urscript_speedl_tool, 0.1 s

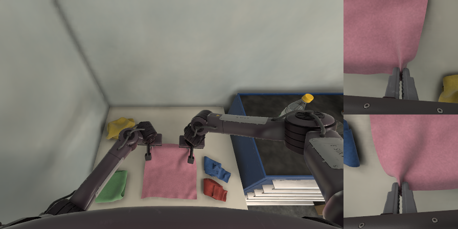R 89 758 337, 0 98 20, -100 -1 5, 4. L -100 758 349, 0 98 19, -100 -1 3, 4. Base. Head 0 54. Camera 1641, 0 82 58, 100 0 0

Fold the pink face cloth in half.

speedl(in_tool([0.008, 0.023, -0.128, 0.02, -0.20, -0.10]), a=5) # right
rq_move(246) # right
speedl(in_tool([0.020, 0.027, -0.135, -0.02, -0.19, -0.04]), a=5) # left
rq_move(255) # left
set_base([0.000, 0.000, 0.00])
set_head([0.00, 0.00])
